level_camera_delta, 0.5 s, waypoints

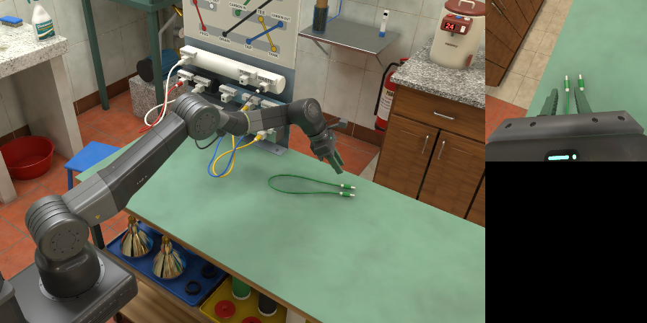R 325 893 1161, 56 82 -13, -23 0 -97, 32. Base. Camera 979, 1 60 80, 100 -2 0

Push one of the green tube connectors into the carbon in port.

R503506498500502499500 B500500500
